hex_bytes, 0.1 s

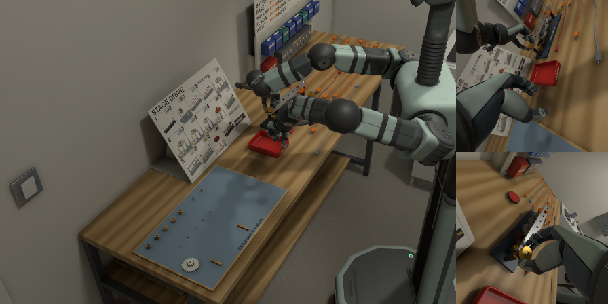R 90 1102 1679, 0 100 0, 64 0 77, 29, tips 12 18 104, 19 60 105, 6 60 105, -8 34 55. L 107 1066 1403, 0 100 0, 36 0 -93, 36, tips 13 -15 104, 20 -63 105, 6 -64 105, -9 -34 56. Base. Camera 1203, -4 62 79, 100 7 0

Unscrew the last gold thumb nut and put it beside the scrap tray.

7F48027FA80B7E7A19A1E8008008008008008008008008008008008008008008008008008008CF800800800800800800800800800800800800800800800
